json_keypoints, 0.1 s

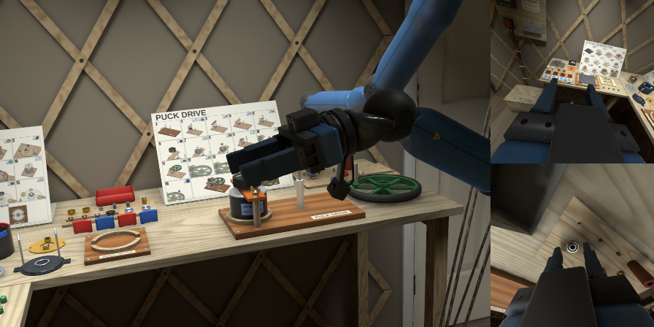R 414 -631 39, 0 0 -100, -36 -93 0, 42. L 482 402 344, 89 41 -20, 42 -91 0, 56. Base. Camera 374 1065 531, 15 -95 -26, -99 -14 -7
{"right": {"points": [414.1, -630.6, 158.8, 425.5, -602.0, 38.8, 403.3, -659.4, 38.8]}, "left": {"points": [375.2, 352.8, 368.0, 497.8, 367.9, 343.8, 465.8, 436.9, 344.1]}, "base": [0.0, 0.0, 0.000]}

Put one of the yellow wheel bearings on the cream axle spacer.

{"right": {"points": [414.2, -630.7, 157.5, 425.6, -602.1, 37.5, 403.4, -659.5, 37.5]}, "left": {"points": [374.9, 352.8, 368.2, 497.5, 367.9, 344.0, 465.5, 436.9, 344.3]}, "base": [0.1, -0.1, 0.000]}
